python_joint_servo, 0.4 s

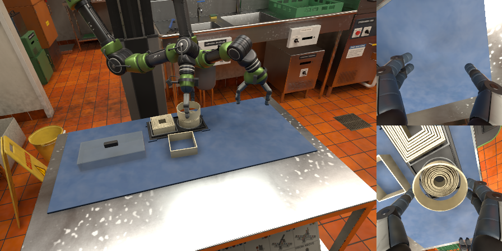R joints -54 21 90 -39 -96 -115, 444 163 95, 0 0 -100, -94 34 0, 94, tips 0 -55 145, 12 57 147, -12 56 147. L joints 23 5 111 -23 -83 -147, 481 436 94, 0 0 -100, 50 87 0, 101, tips 0 60 145, 12 -59 147, -12 -58 147. Torso joints 720. Base. Camera 1277 -9 626, -79 16 -59, 24 97 -6
right.servo_j([-0.944, 0.364, 1.562, -0.674, -1.671, -2.008])
right.gripper.move(0.094)
right.move_thumb(0.000, -0.055, 0.145)
right.move_index(0.012, 0.057, 0.147)
right.move_middle(-0.012, 0.056, 0.147)
left.servo_j([0.397, 0.087, 1.941, -0.404, -1.448, -2.559])
left.gripper.move(0.101)
left.move_thumb(0.000, 0.060, 0.145)
left.move_index(0.012, -0.059, 0.147)
left.move_middle(-0.012, -0.058, 0.147)
torso.move(0.720)
base.move(0.000, 0.000, 0.000)

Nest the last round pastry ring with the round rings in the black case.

right.servo_j([-0.945, 0.358, 1.516, -0.672, -1.639, -1.981])
right.gripper.move(0.079)
right.move_thumb(0.000, -0.048, 0.146)
right.move_index(0.012, 0.052, 0.148)
right.move_middle(-0.012, 0.051, 0.147)
left.move_index(0.012, -0.059, 0.146)
left.move_middle(-0.012, -0.059, 0.147)
